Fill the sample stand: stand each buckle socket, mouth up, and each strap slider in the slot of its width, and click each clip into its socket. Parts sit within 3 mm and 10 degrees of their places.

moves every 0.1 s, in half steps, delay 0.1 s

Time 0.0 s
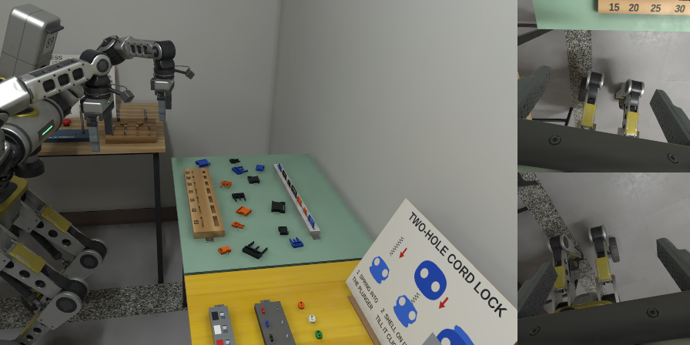C527 R398632540500600500501500400110e351594488 L426639624500600500501500400110e372597670

hold
B503500496
B510500485
B520499469
R502502498 L503502497 B529499454
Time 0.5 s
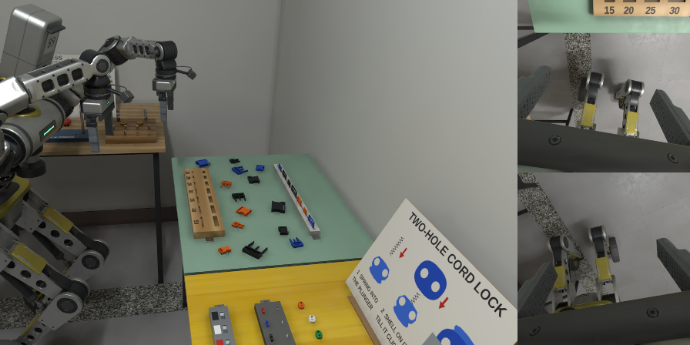C527 R399631537500600500496500400110e351594486 L431639619500600500497500400110e379597667

B537498442
R500500498 B543498434
B546497428
B547497427
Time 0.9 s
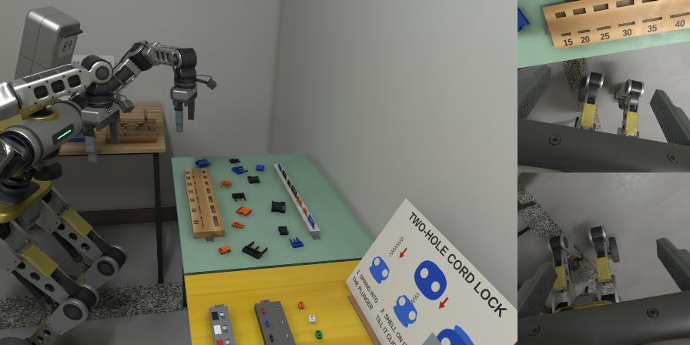C527 R406632519500600500478500403110e348594479 L452639594500600500478500402110e410597651

R498500500 B545497429
B542497435
B536498444
B528499457
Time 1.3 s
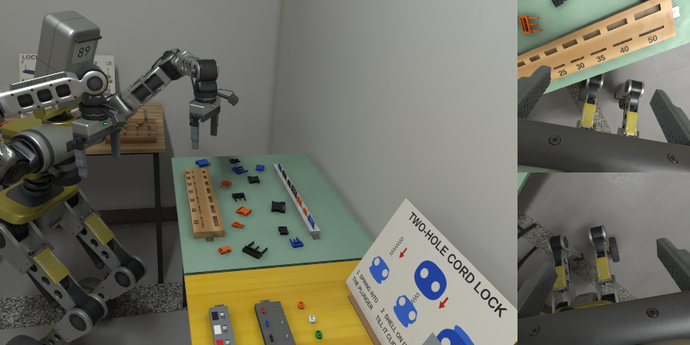C527 R408632500500600500459500409110e344594471 L468639564500600500459500409110e438597629

B518499471
R500498502 B508499487
R502500502 L499498504 B506500503
B512501520
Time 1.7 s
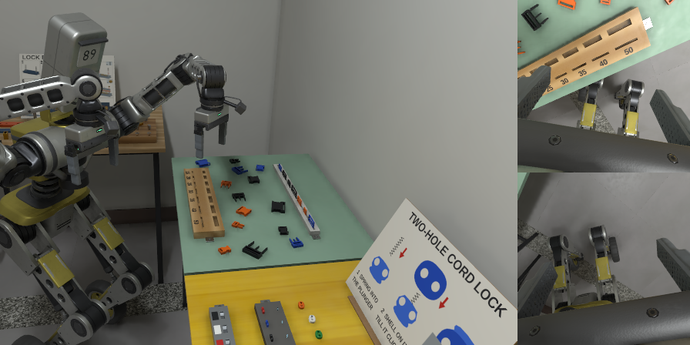C527 R409632495500600500455501411110e344594469 L472639556500600500455500411110e445597622

B524501536
B535501550
L502502500 B543502561
R504500501 B548503568
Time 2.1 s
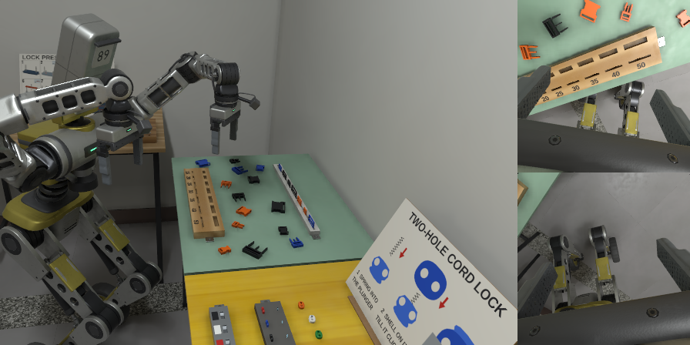C527 R432632498500600500467500405110e371594464 L486639568500600500467500405110e450597629

B550503571
B549503570
B545503565
B539503556
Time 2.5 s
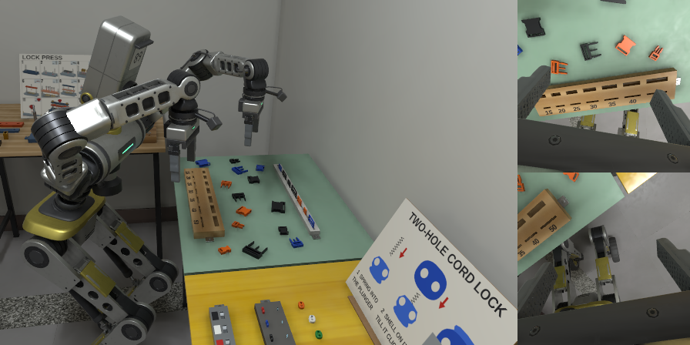C527 R467632509500600500488500401110e413594463 L505639588500600500488500401110e457597641

B530502544
B520501529
R496498499 B508500513
R495498497 L498498498
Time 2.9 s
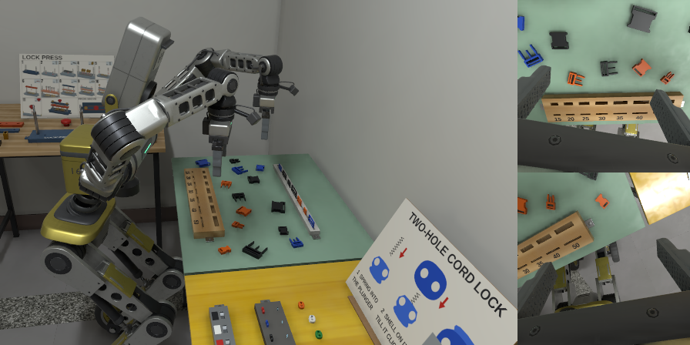C527 R481632516500600500497500400110e433594466 L512640599500600500497500400110e460597647

hold
hold
hold
hold
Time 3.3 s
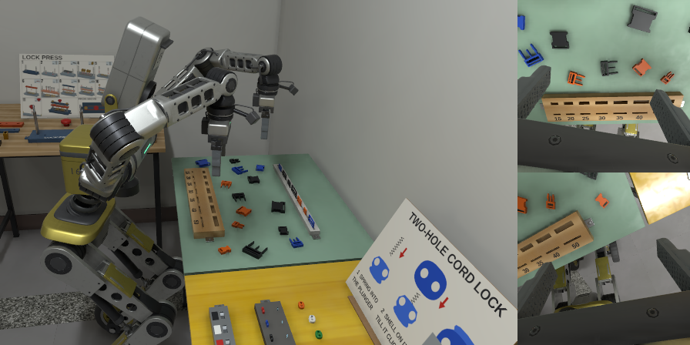C527 R480632516500600500497500400110e432594465 L511639598500600500497500400110e459597647

hold
R500498500 L500498500
R500486500e500486500 L500486500e500486500
R500472500e500470500 L500470500e500470500
R500458500e500458500 L500458500e500458500
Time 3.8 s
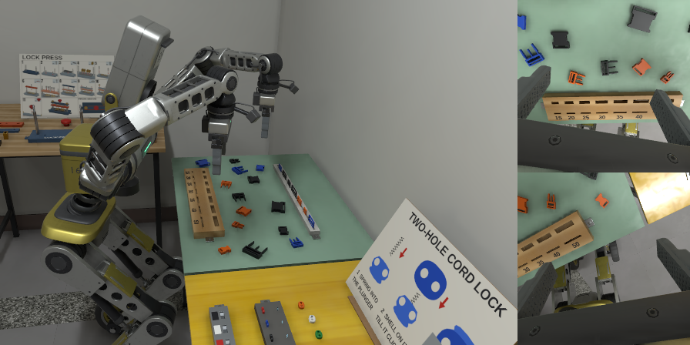C527 R480628516500600500497500400110e432591465 L511636598500600500497500400110e459594647

R500448500e500454502 L500450500e500456498
R500446500e500454502 L500446500e498454498
R500454500e500456500 L500452500e500456498
R500458500e500458500 L500458500e500456500
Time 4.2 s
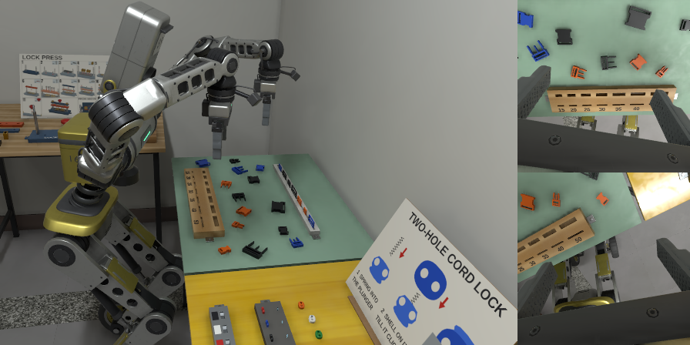C527 R480618516500600500497500400110e432582466 L511625598500600500497500400110e459585646

R500458500e500458500 L500458500e500458500
R500458500e500458500 L500458500e500458500
R500458500e500458500 L500458500e500458500
R500462500e500460498 L500462500e500458502
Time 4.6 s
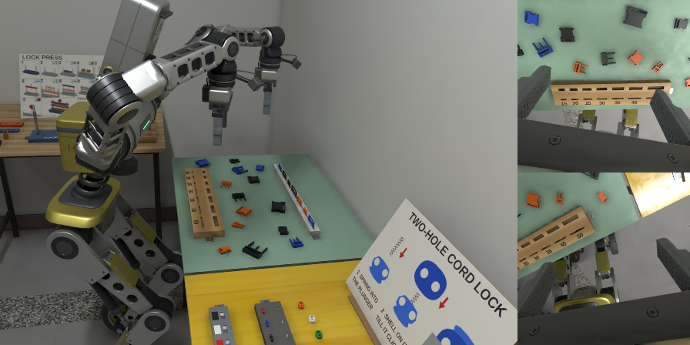C527 R480608516500600500497500400110e432572466 L511616598500600500497500400110e459576646

R500472500e501462496 L500472500e501460504
R500486500e499476496 L500486500e501476504
hold
hold
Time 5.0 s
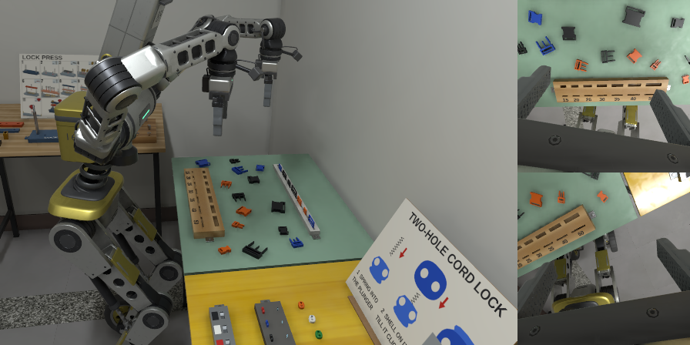C527 R480605516500600500497500400110e432567465 L511613598500600500497500400110e459570647

hold
hold
R500506490500508500500 L492508507502492500460
R503518478500522500500 L484522515503482503460
R504534456500540500500 L471542528507464504460
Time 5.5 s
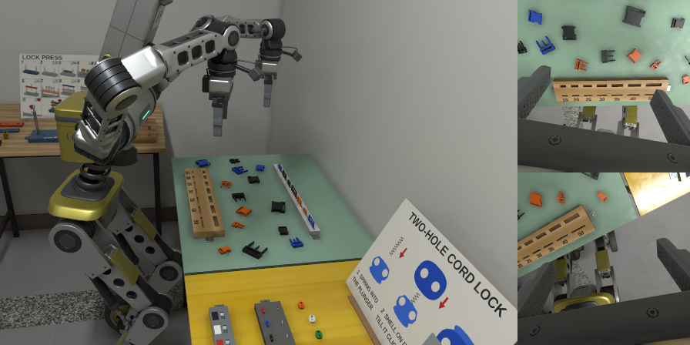C527 R480606515500600500493500400110e431568464 L510614599500600501501501400095e459571648

R508550436500558500500e488542454 L458562540511448505479
R509566416500578500500e489566438 L444582551518432504500
R512578402500592500460e482576434 L434596559520422502500
R511582396500598500500e477582439 L428600564522416501500e484526554
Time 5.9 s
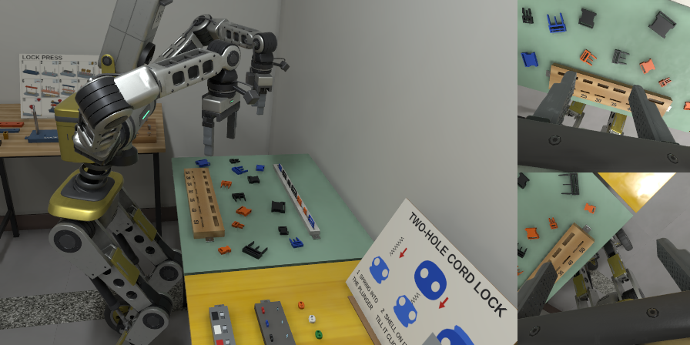C527 R482618500500600501448500415110e428581452 L501629608495599510541511409059e454571657

R511584396498600500500e472580449 L428602566525416499500e499552561
R511584394498600500500e471580455 L430602564528416496500e503564560
R511580396500596500500 L430602564528416492500e502564554
R508570408500584500500 L428602564531416490500e501570551
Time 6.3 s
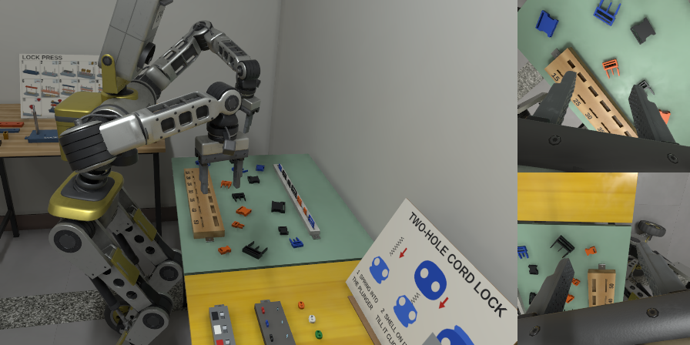C527 R484636477500600500404500472070e421597442 L486650622487597522585522452059e453583670

R508558426498570500500e481550483 L428602566532418487500e497576551
R507540450498550500500 L430600564534420485500e496582546
R505524468498530500500 L431596562535422483500e494576536
R503510486498514500500 L439586554533430483500e491568531
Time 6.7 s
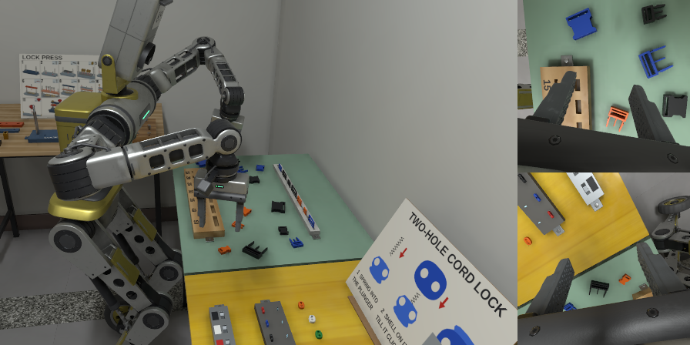C527 R485647463500600500401500517070e418605440 L471672636479591535598517513059e453599679

L449572546528444484500e491554523
L466550531519462488500e490542518
L479530520512476490500e491532512
R500500500 L490514508e494516509
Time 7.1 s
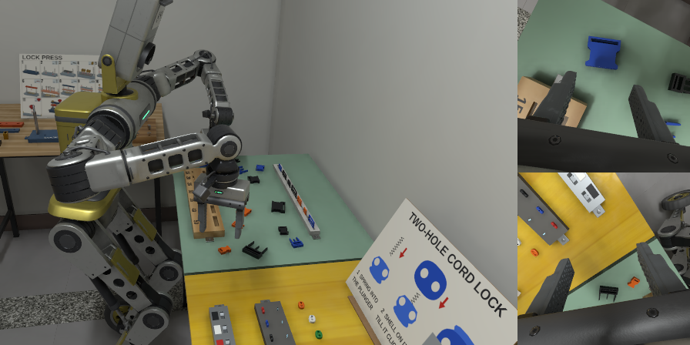C527 R486647462500600500402500521070e418605440 L461686645475587542587502549059e451609683

Le500506500
L500498498500500500500
hold
L500500500
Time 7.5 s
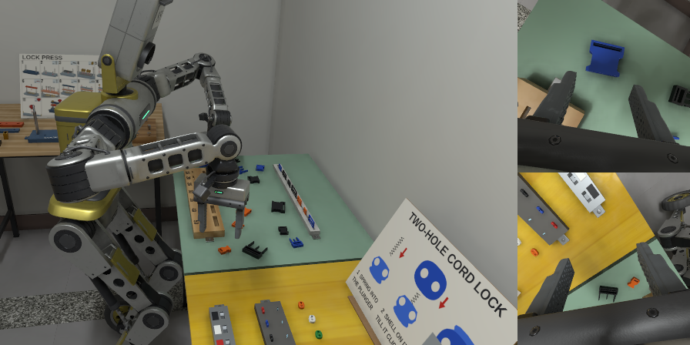C527 R486647462500600500402500521070e418605440 L460687646475587543586499552059e450610683

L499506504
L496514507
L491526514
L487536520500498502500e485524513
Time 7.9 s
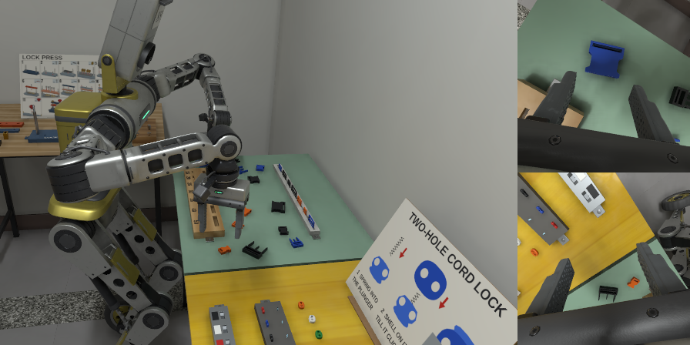C527 R486647462500600500402500521070e418605440 L460689647475587543586500552059e450611684

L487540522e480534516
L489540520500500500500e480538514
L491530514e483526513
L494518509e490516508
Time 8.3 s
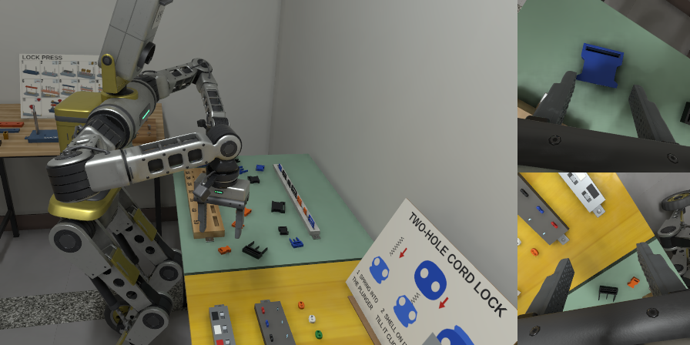C527 R486647462500600500402500521070e418605440 L457697651474586543585500552059e446618687

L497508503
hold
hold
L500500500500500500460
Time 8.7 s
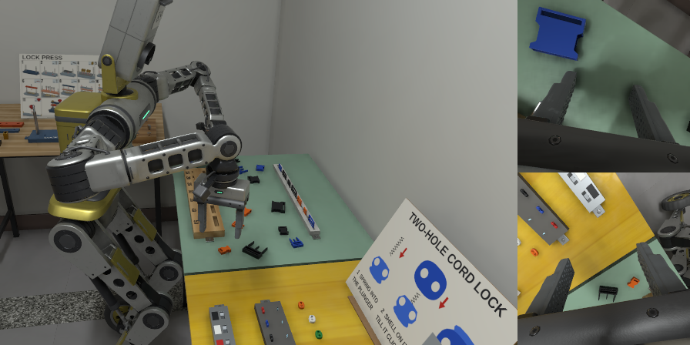C527 R486647462500600500402500521070e418605440 L457699652474586543585500552059e445619688

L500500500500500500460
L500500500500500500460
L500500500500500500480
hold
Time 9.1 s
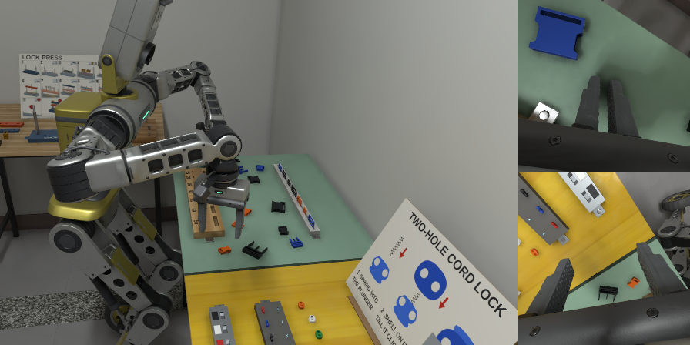C527 R486647462500600500402500521070e418605440 L457699652474586543585500552000e445619688

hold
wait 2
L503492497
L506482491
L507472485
